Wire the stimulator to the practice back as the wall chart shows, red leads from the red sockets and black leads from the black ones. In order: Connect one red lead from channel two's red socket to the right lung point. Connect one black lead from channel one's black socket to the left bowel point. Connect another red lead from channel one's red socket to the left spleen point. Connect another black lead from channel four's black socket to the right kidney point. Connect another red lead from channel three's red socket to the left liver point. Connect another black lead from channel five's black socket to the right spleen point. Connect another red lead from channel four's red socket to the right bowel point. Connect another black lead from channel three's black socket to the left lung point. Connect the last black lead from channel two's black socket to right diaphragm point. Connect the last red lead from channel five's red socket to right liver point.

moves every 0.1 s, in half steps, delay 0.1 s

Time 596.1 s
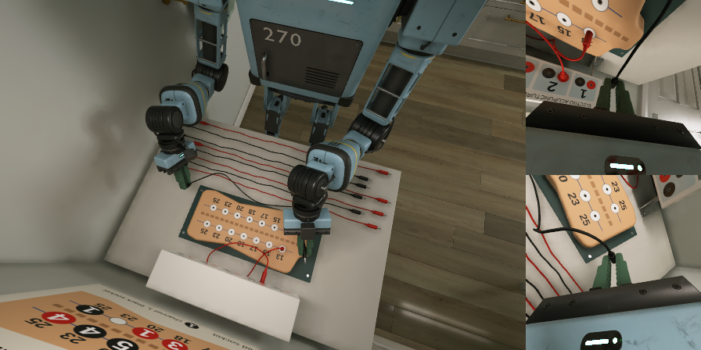C571 R439682305512579440444456430011e453675402 L516676255492574433599499488010e572668340

R556456458498516434500 L435506465502538501500
R555460459504518438500 L459528464502522501500
R551468462507518445500 L477536466
R540492471506514458500 L491532473
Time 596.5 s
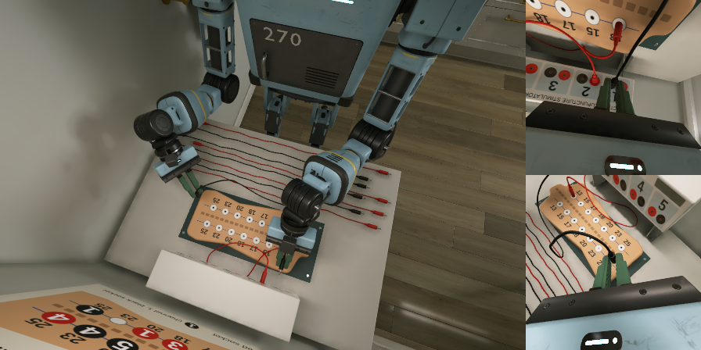C571 R450673296539568438422489439011e463673389 L506680248479574436595500469010e570664333

R524526485505508474500 L495520485
R510552495503504488500 L499508494500500500500
R501564498e505508525
R500558500e489510528
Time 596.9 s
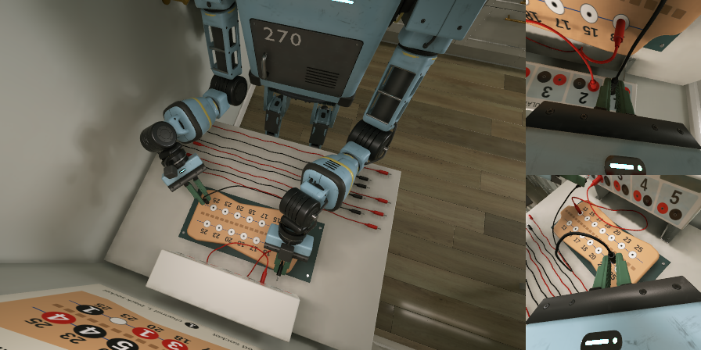C571 R454682294545564438419501442011e467674390 L505682246479574436595500469010e569664333

R500540500e484508525
R499524502e487504516
hold
hold
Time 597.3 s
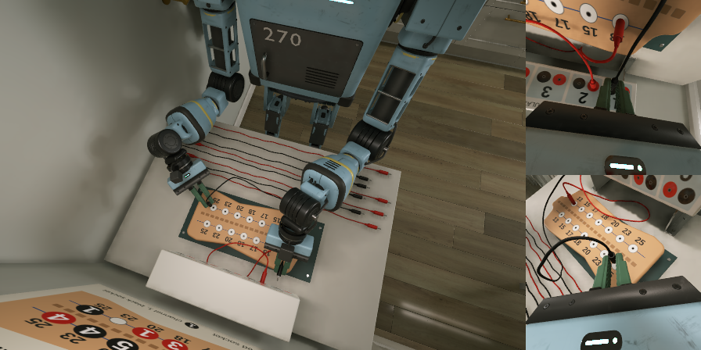C571 R454688294545564438419500442011e464675393 L505682245479574436595500469010e569664333

R500502500
hold
R500508500498500499500 L499500494
R502520501496500495500 L498500484
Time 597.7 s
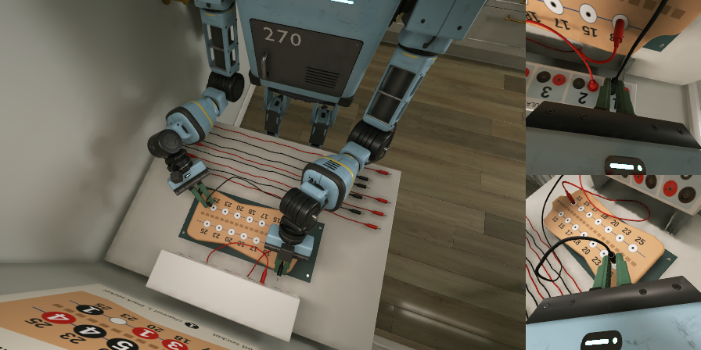C571 R454689294545564438419500442011e464675394 L505682245479574436595500469010e569664332

R502526501496500495500 L496500481
R500520500 L495500482
R500516500 L495500485
R503516499 L495500485
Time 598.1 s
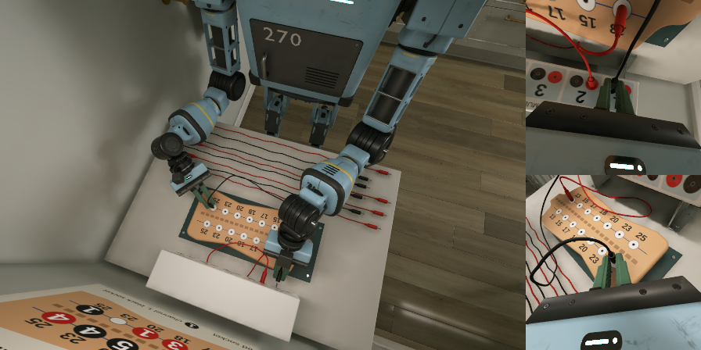C571 R454693294546562436419501442011e465675395 L504682241479574436595500469010e568662330

R500514500 L496502488
R500510500500500500500
hold
hold
